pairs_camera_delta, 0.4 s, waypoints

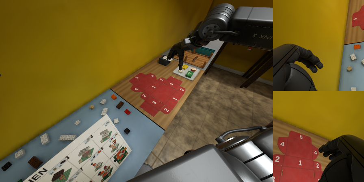R 183 -138 460, 0 68 73, -32 -69 65, 81, tips 13 -10 103, 18 89 104, 3 90 105, -11 90 102, -24 88 86. L -370 -24 221, 1 68 74, -1 74 -68, 45, tips 13 -11 105, 20 -69 105, 5 -69 105, -8 -34 56, -18 -33 50. Base. Head -19 47. Camera 1506, 0 -68 -73

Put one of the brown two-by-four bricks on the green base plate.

R: position x=+0 y=+0 z=-1 | L: position x=-92 y=+127 z=+88 rotation rx=+0.1 ry=+6.3 rz=+7.6 grip=+2 thumb thumb_x=+0 thumb_y=+2 thumb_z=+0 index index_x=+0 index_y=-1 index_z=+0 middle middle_x=+0 middle_y=+0 middle_z=+0 ring ring_x=+0 ring_y=+0 ring_z=+0 little little_x=+0 little_y=+0 little_z=+0 | base forward=+0 left=+0 turn_left=+0.0
